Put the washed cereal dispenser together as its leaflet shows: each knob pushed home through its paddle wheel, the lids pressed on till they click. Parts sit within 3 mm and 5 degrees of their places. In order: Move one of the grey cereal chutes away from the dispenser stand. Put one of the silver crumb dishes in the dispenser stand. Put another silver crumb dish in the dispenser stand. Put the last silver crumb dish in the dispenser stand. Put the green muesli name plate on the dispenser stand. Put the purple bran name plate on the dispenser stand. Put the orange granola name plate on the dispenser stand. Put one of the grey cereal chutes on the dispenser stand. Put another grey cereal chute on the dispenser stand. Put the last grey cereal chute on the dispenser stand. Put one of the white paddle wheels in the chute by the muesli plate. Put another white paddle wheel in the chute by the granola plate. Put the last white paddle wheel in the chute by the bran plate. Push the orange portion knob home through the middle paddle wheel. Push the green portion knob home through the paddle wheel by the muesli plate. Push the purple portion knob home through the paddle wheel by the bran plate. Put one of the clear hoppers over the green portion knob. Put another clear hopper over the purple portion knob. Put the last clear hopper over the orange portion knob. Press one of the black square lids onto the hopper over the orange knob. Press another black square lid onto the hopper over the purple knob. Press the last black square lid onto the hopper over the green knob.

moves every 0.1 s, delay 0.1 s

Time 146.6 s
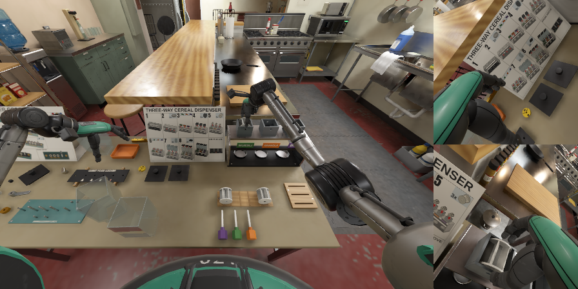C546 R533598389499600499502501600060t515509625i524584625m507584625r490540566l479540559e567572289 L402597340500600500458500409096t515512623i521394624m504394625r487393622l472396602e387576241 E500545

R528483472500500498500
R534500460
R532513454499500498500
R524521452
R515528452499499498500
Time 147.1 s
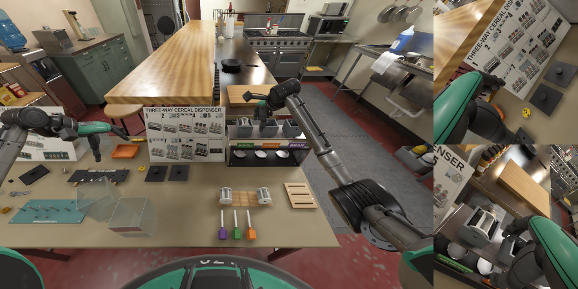C546 R546594372502600500502500600064t515507625i524586625m507586625r490540566l478539559e580578280 L402597340500600500458500409096t515512623i521394624m504394625r487393622l472396602e387576241 E500545

R508533453e526518457
R505535453499500498500
R505536453
R505535453499500498500
R504535453
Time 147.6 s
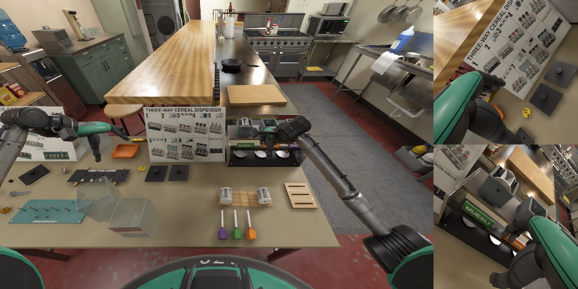C546 R551611348504600500502500600064t515507625i524586625m507586625r490540566l478539559e593587258 L402597340500600500458500409096t515512623i521394624m504394625r487393622l472396602e387576241 E500545

R504535454499499498500
R504535454
R504535455
R503535462499500499500
R502534474
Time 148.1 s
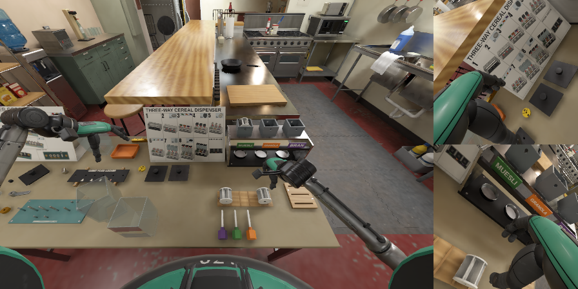C546 R553629325507600500501500600064t515507625i524586625m507586625r490540566l478539559e601588235 L402597340500600500458500409096t515512623i521394624m504394625r487393622l472396602e387576241 E500545

R501527486500500499500
R500514494
hold
hold
hold
R496505502
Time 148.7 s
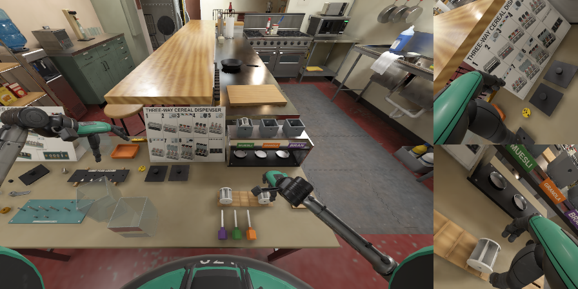C546 R553638319508600499501500600064t515507625i524586625m507586625r490540566l478539559e601587227 L402597340500600500458500409096t515512623i521394624m504394625r487393622l472396602e387576241 E500545

R492511504499499500500
R493518503
R497521501
R499516499
hold
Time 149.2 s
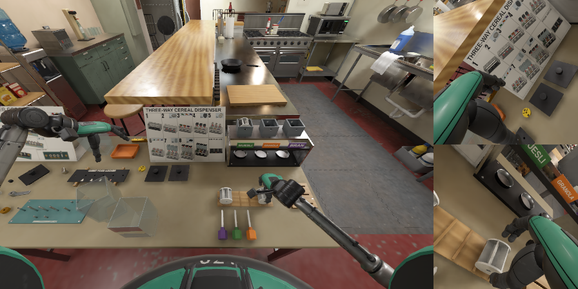C546 R551645320508600498500502600064t515507625i524586625m507586625r490540566l478539559e598590228 L402597340500600500458500409096t515512623i521394624m504394625r487393622l472396602e387576241 E500545

R500500500
Rt500502500i499497500m499497500
Rt500508500i499491500m499492500
Rt500511500i500488500m500488500
Rt500511500i500488500m500489500
Rt500499500i501500500m500500499
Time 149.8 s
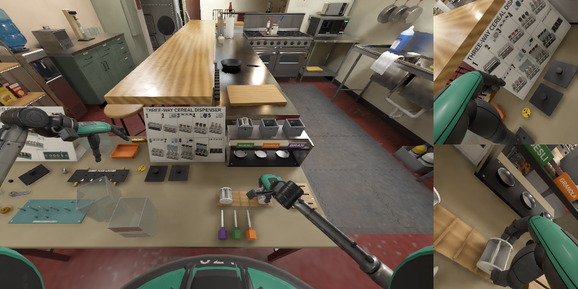C546 R551646320508600499500501600050t515514625i524578625m506578625r490540566l478539559e598590227 L402597340500600500458500409096t515512623i521394624m504394625r487393622l472396602e387576241 E500545

Rt501505499i500500499m500500499r500500499
Rt501510499i499498500m500498499r500500497l501501498
Rt501512498i499495499m500495499
Rr500500497l501500497
Rt500512499i499492499m500492499r500500497l500500498
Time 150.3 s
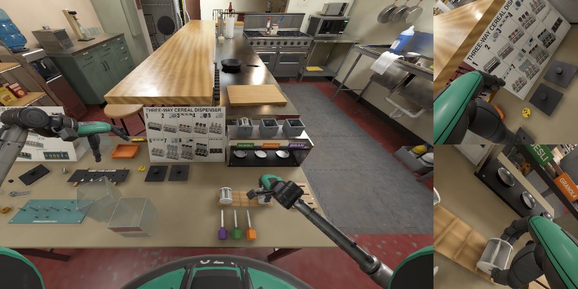C546 R551646320508600499500501600048t515515624i524578626m506578625r490540564l479540558e598590227 L402597340500600500458500409096t515512623i521394624m504394625r487393622l472396602e387576241 E500545

Rr500500497l500500498
Rm500493499r500500497l500500498
Rt501513498i500494499r500500497l500501498
R500498500
R500487500r500501498l500501498
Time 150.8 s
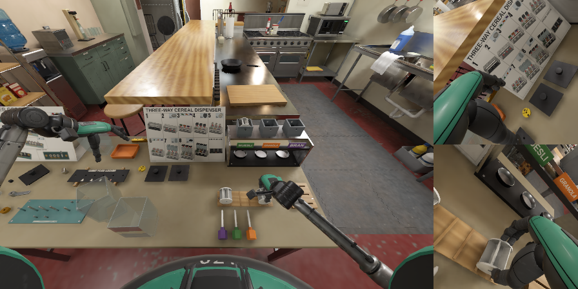C546 R551646320508600499500501600047t515514625i523577625m506577625r490540559l479540554e598590227 L402597340500600500458500409096t515512623i521394624m504394625r487393622l472396602e387576241 E500545

R501475502e508495506
R503465510e508494512
R505461518500500501500r499501499l500501498e505496519
R506458528e502497526
R508459535500500502500
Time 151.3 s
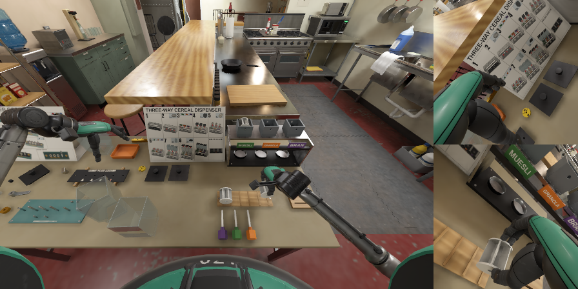C546 R552633324507600499500501600047t515514624i524577625m507577625r490541557l478541552e600588232 L402596340500600500458500409096t515512623i521394624m504394625r487393622l472396602e387576241 E500545

R509458539r500501499
R510458540500501502500
R510458539
R511458539500500502500
R510459539500500502500
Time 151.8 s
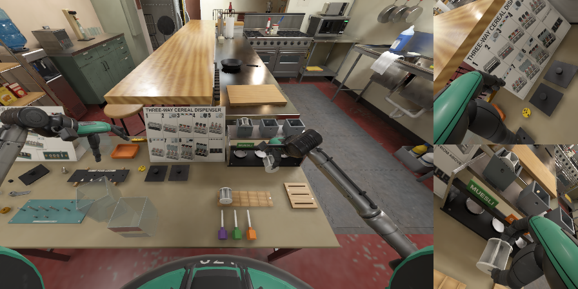C546 R556612343505600499501501600047t515514624i524577625m507577625r490543556l478542551e599586250 L402596340500600500458500409096t515512623i521394624m504394625r487393622l472396602e387576241 E500545

R510459539
R509459539500500501500
R510459540501500502500
R509462542
R508467545501501502500
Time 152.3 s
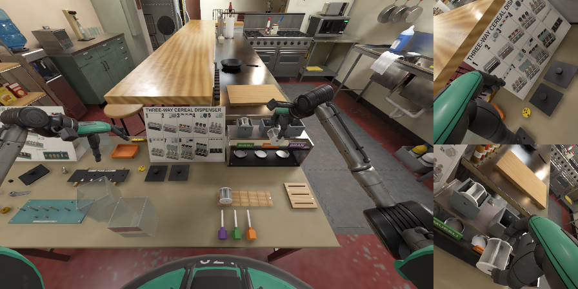C546 R561591363501600498500502600047t515514624i524577625m507577625r490543556l478542551e594578270 L402597340500600500458500409096t515512623i521394624m504394625r487393622l472396602e387576241 E500545

R505478548
R503490549501500501500
R501506538501500501500
R501517524
R501516510
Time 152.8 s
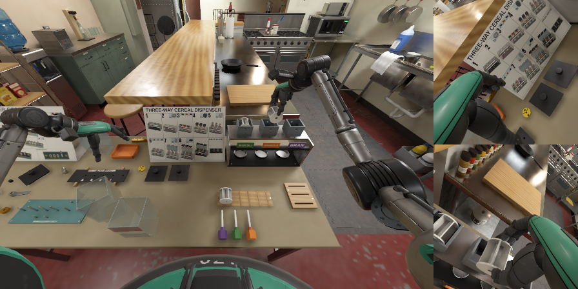C546 R563582386498600498500502600047t515514624i524577625m507577625r490543556l478542550e584566287 L402597340500600500458500409096t515512623i521394624m504394625r487393622l472396602e387576241 E500545

hold
hold
hold
R499503501501500498500
R498507502501499497500
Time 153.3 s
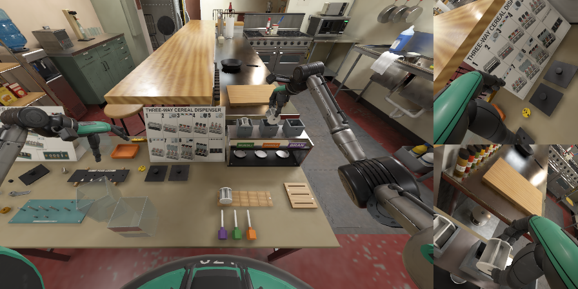C546 R564586389498600499500501600047t515514624i524577625m507577625r490543556l478542550e582567288 L402596340500600500458500409096t515512623i521394624m504394625r487393622l472396602e387576241 E500545

R497511502
R499514500
R500517499
R501519499
R500520500
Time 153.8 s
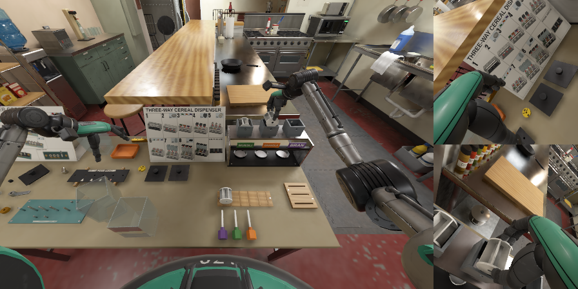C546 R563592389501600499500501600047t515514624i524577625m507577625r490543556l478542550e582569286 L402597340500600500458500409096t515512623i521394624m504394625r487393622l472396602e387576241 E500545

R500520500t502512499
R500513500
hold
hold
hold
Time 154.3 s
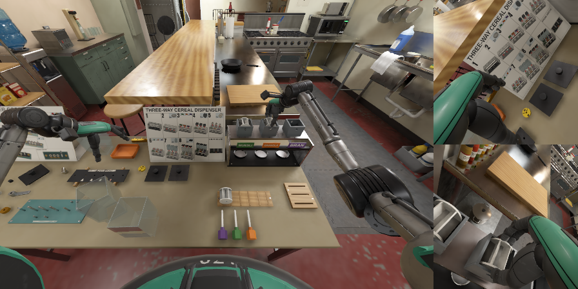C546 R563600389501600499500501600048t516514624i524577625m507576625r490543556l478542550e581571285 L402597340500600500458500409096t515512623i521394624m504394625r487393622l472396602e387576241 E500545

Rt500507499i500497500m500497499
Rt499500500i500499500m500499500
Rt500499500i500501500m500501500
Rt500499500i500502500m500502500
Rt500498500i500503500m500503500
Rt500497500i500503500m500503500
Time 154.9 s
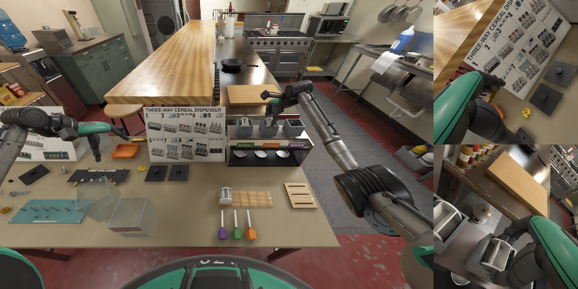C546 R563600389501600499500501600051t516512624i524578625m507578626r490543556l478542550e581571285 L402597340500600500458500409096t515512623i521394624m504394625r487393622l472396602e387576241 E500545

Rt500496500i500505500m500506500r500500503l500499503
Rt500498500r500499504
Rm500503500r500498507l501498506
Rl501499503
Rr500501503
